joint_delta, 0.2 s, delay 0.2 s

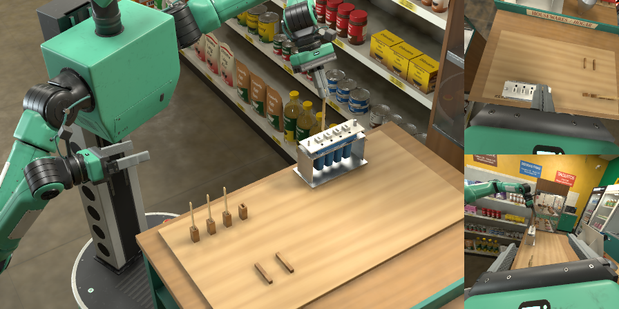R joints 10 51 27 131 -59 65 -47, 425 -282 376, 39 92 -7, 86 -34 38, 110. L joints 119 58 -102 117 -92 68 40, 595 238 303, 51 -20 -84, -36 -93 0, 1. Torso joints 637. Base. Camera 1349 -999 1316, -51 57 -64, 78 63 -5

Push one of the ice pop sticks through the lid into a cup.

R500500500500500500499500 L479575488445517481364499 B500500500
